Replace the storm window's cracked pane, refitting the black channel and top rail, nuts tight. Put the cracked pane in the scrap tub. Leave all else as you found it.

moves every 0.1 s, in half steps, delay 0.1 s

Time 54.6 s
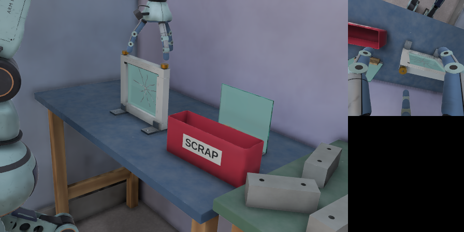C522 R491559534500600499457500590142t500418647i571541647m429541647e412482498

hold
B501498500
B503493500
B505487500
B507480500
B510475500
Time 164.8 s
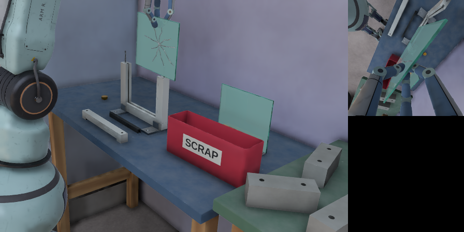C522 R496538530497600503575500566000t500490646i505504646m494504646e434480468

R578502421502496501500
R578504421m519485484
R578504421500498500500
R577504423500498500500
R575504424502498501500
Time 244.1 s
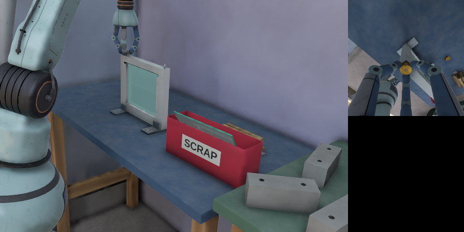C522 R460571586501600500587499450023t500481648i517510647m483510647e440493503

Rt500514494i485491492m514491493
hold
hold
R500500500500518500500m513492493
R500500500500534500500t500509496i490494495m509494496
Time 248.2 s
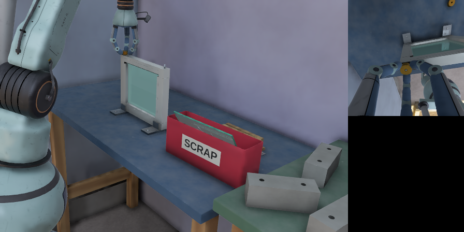C522 R460571586501600500500500400024t500480647i518508647m483512647e440493503

R500500500500408500500t500494499i504504500m494502500
R500500500500388500500t500496500m497501500
R500500500500392500500t500505500i496499500m503498500
R500500500500434500500t500504500m503497500
R500500500500476500500t500505500m503497500
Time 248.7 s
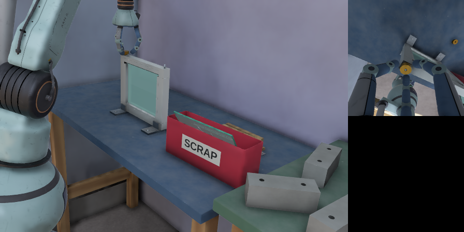C522 R460571586500600500574500433031t500477647i520512647m480512646e440493503

Rt500505500i496498500m503498500
Ri496498500m504498500
Rt500501500i496498500
Rt500499499i501500500m501499500
Rt500508496i491495495m508495496
Rt500517493i482490490m517490491
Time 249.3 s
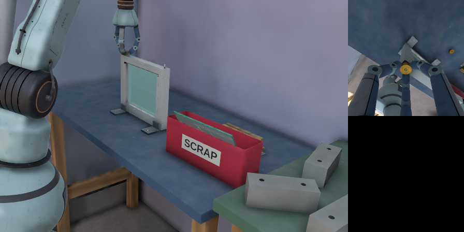C522 R460571586500600500577500436020t500482646i516509646m484509646e440493503

Rt500522489i476486484m523487485
Rt500520490
hold
Ri477487485
Rm521487486
hold
R500498500500502500500
R500498500500516500500
R501500498500532500500
R501500498500538500500
R500498500500540500500m519485486
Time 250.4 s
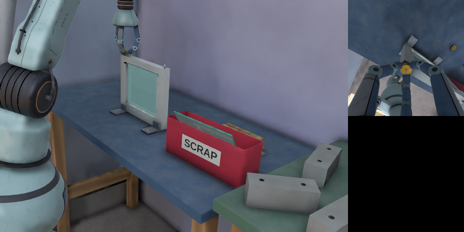C522 R460571586500600500566500425020t500482646i517507646m486510645e440493503

R500498500500540500500
R501500498500540500500i475491486m518483487
R501498498500530500500
R501498498500518500500i473493485m516481487
R501500498500514500500
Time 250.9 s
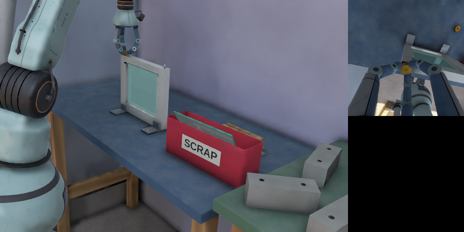C522 R460571586500600500539500408020t500482646i517505646m487512645e440492502

R500498500500514500500i473494485m516479486
R500498500500514500500
R501498498500514500500i472495485
R501498498500514500500t501519490i472496485m515478486
R500498500500514500500
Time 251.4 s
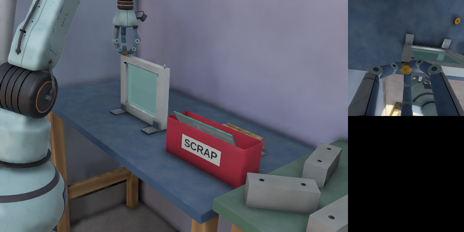C522 R460571586500600500527500404020t500482646i517506646m487512645e440492502

R500498500500514500500
R500500500500496500500
hold
hold
hold
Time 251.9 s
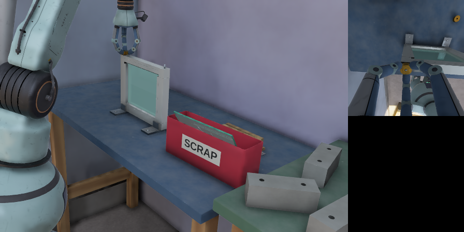C522 R460571586500600501526500403020t500482646i516508646m485511646e440492502

hold
Rt501513494i483494491m513489492
Rt500503499i495499499m503496499
Rt500498500i501501500m499500500
Rt500497500i502502500m497500500
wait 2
R500496500t500494500i504504500m494502500
R500486500i505504500
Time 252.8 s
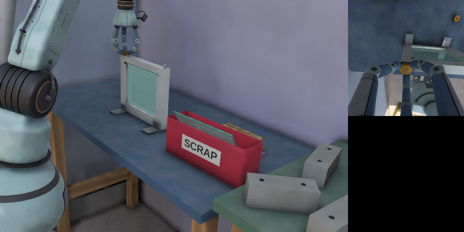C522 R460571586500600500525500403026t500479646i519509646m482511646e440492502

R500472500500496500500
R500450500500484500500t500498500
R504436498500468500500t500499500
R518436493500446500500
R537450488500432500500i500501500
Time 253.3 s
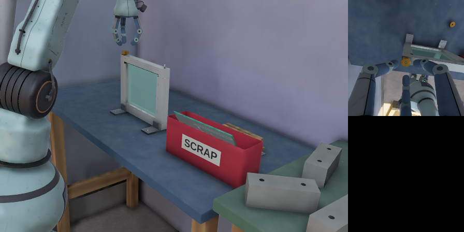C522 R461559586500600501542501409038t500473646i524513646m477514646e440491501

R565472481498428499500
R588490474498424499500
R600500471500422500500
R603502470500422500500
R601500469500422497500
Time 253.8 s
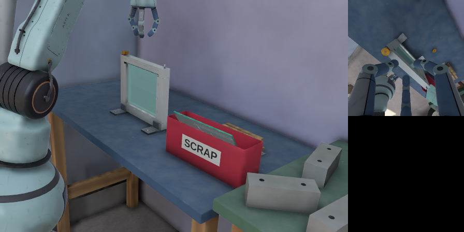C522 R482554579499600500591501458038t500473647i524514646m477514646e447494500

R603500468500420497500
R601502469500422497500
R597506471501420498500
R591514474500416500500
R578526477500414497500
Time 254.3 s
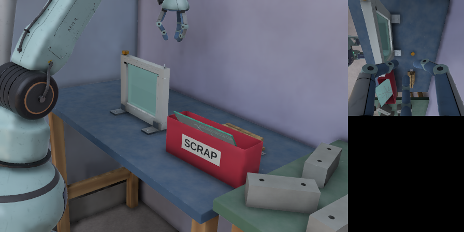C522 R510554570499600501594501533038t500473646i524514646m477514646e458500502

R563538483500414497500
R548548486500414497500
R536560489500414497500
R523568493500416497500
R512576497500416500500
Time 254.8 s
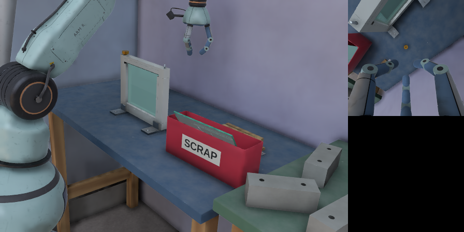C522 R525568566500600500540500592038t500473646i524514646m477514646e464505503

R506584499500414500500
R503588500501414498500
R502586501501414498500
R499588502500412497500
R499588502500416497500
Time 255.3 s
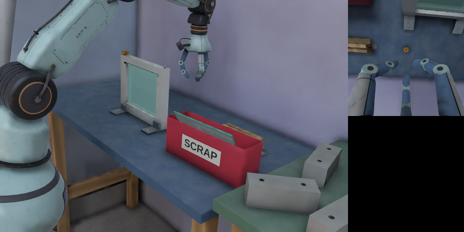C522 R526591566500600500460500592038t500473647i524514646m477514646e467509505

R500588500500416500500
R502588501500422500500
R502582501501442498500
R498570499501462498500
R498548499500482500500
